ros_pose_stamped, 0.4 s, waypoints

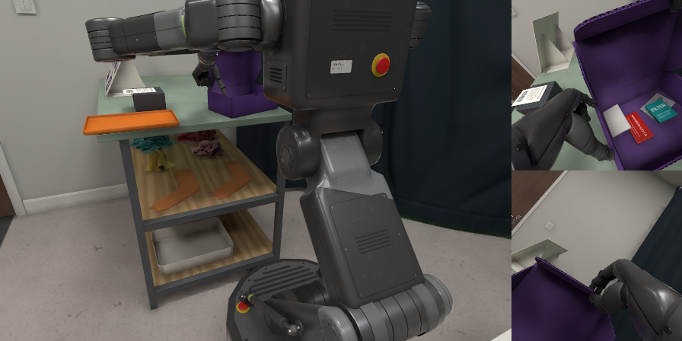R 588 10 1074, 72 24 -65, 62 19 76, 1, tips 14 37 124, 23 53 125, 6 53 125, -10 43 56, -22 42 51. L 511 143 913, 11 -36 -93, -96 -30 0, 63, tips 15 9 123, 14 -93 126, 6 -44 75, -10 -40 66, -21 -39 59. Base. Camera -611 444 1148, 83 -35 -44, -38 -93 2
right_pose: {position: {x: 0.5882, y: 0.0101, z: 1.0741}, orientation: {x: 0.537, y: 0.731, z: 0.343, w: 0.243}}
right_gripper: {position: 0.0007}
right_thumb: {thumb_x: 0.0136, thumb_y: 0.0374, thumb_z: 0.1243}
right_index: {index_x: 0.0234, index_y: 0.0529, index_z: 0.1253}
right_middle: {middle_x: 0.0062, middle_y: 0.0532, middle_z: 0.1245}
right_ring: {ring_x: -0.0103, ring_y: 0.0431, ring_z: 0.0561}
right_little: {little_x: -0.0220, little_y: 0.0416, little_z: 0.0512}
left_pose: {position: {x: 0.5115, y: 0.1427, z: 0.9132}, orientation: {x: 0.790, y: -0.583, z: 0.155, w: 0.112}}
left_gripper: {position: 0.0626}
left_thumb: {thumb_x: 0.0151, thumb_y: 0.0094, thumb_z: 0.1233}
left_index: {index_x: 0.0145, index_y: -0.0928, index_z: 0.1264}
left_middle: {middle_x: 0.0064, middle_y: -0.0436, middle_z: 0.0746}
left_ring: {ring_x: -0.0097, ring_y: -0.0398, ring_z: 0.0660}
left_little: {little_x: -0.0212, little_y: -0.0385, little_z: 0.0589}
base: {forward: 0.0000, left: 0.0000, turn_left: 0.000}

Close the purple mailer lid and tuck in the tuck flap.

right_pose: {position: {x: 0.5910, y: 0.0098, z: 1.0812}, orientation: {x: 0.577, y: 0.783, z: 0.202, w: 0.115}}
right_gripper: {position: 0.0079}
right_thumb: {thumb_x: 0.0137, thumb_y: 0.0324, thumb_z: 0.1235}
right_index: {index_x: 0.0239, index_y: 0.0609, index_z: 0.1250}
right_middle: {middle_x: 0.0050, middle_y: 0.0605, middle_z: 0.1246}
right_ring: {ring_x: -0.0103, ring_y: 0.0427, ring_z: 0.0570}
right_little: {little_x: -0.0214, little_y: 0.0408, little_z: 0.0518}
left_pose: {position: {x: 0.5104, y: 0.1397, z: 0.9009}, orientation: {x: 0.790, y: -0.583, z: 0.154, w: 0.112}}
left_gripper: {position: 0.0648}
left_thumb: {thumb_x: 0.0152, thumb_y: 0.0113, thumb_z: 0.1232}
left_index: {index_x: 0.0155, index_y: -0.0925, index_z: 0.1269}
left_middle: {middle_x: 0.0064, middle_y: -0.0436, middle_z: 0.0745}
left_ring: {ring_x: -0.0098, ring_y: -0.0398, ring_z: 0.0660}
left_little: {little_x: -0.0208, little_y: -0.0386, little_z: 0.0582}
base: {forward: 0.0000, left: 0.0001, turn_left: 0.000}
